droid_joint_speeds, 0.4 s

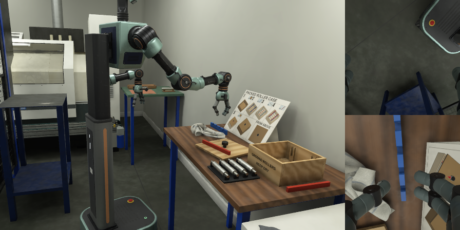R joints 37 7 62 6 -99 11, 602 -298 121, 0 0 -100, 97 -25 0, 30, tips 0 -25 145, 12 23 146, -12 23 147. L joints -21 24 127 23 -103 50, 303 300 99, 0 0 -100, -81 -59 0, 126, tips 0 75 145, 12 -74 147, -12 -74 147. Torso joints 874. Base. Camera -615 -1512 525, 55 80 -24, 83 -56 3

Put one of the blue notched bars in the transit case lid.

[0.01, 0.00, 0.01, 0.00, -0.02, 0.00, 0.75, 0.000, 0.000, 0.000, 0.000, 0.000, 0.000, 0.000, 0.000, 0.000, 0.00, 0.03, 0.01, 0.03, -0.01, 0.02, 0.00, 0.000, 0.000, 0.000, 0.000, 0.000, 0.000, 0.000, 0.000, 0.000, -0.092, 0.000, 0.000, 0.000]
